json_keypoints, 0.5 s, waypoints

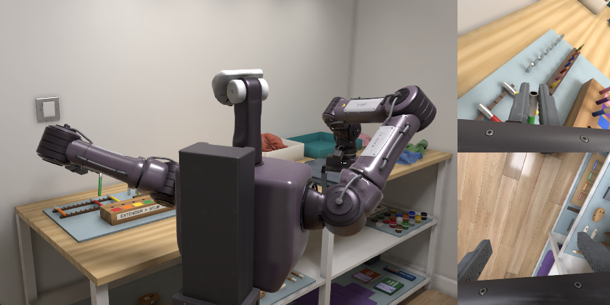R 489 -149 141, 0 0 -100, 0 100 0, 110. L 360 706 147, 83 -11 -55, 10 -94 34, 11. Base. Camera -923 -394 621, 88 40 -24, 41 -91 0
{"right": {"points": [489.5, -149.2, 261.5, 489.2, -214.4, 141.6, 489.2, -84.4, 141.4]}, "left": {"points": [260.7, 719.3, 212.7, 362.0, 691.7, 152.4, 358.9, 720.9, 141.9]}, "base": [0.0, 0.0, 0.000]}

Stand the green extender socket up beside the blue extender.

{"right": {"points": [489.0, -149.6, 261.7, 488.7, -214.5, 141.7, 488.8, -84.5, 141.7]}, "left": {"points": [260.7, 644.8, 192.0, 366.5, 590.7, 172.7, 373.6, 609.3, 169.5]}, "base": [-0.2, 0.2, -0.001]}
